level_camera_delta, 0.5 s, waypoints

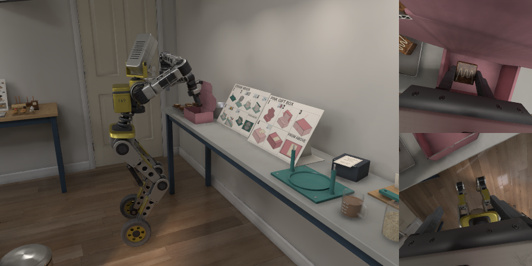R -230 376 2203, 0 100 0, 25 0 -97, 110. L -15 520 2334, 30 95 13, 42 0 -91, 44. Base. Camera 632, 0 31 95, 100 1 0

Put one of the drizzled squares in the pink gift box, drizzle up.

R500500499 L505540510500500500495 B500500500
